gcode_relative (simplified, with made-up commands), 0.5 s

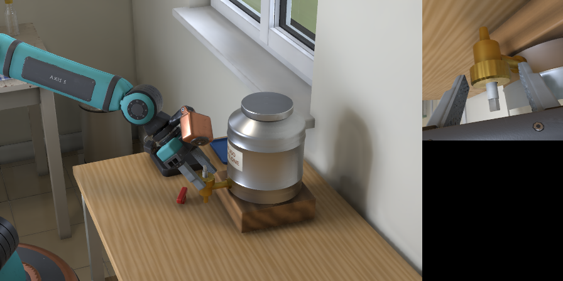R 677 -128 962, 66 -22 -72, 31 95 -1, 60. Camera 767 -1520 1843, -5 87 -49, 100 5 -1

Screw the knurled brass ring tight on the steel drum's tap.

G91 G1 X0.0 Y-0.8 Z-0.7 A0.2 B-0.1 C24.5 S60.0
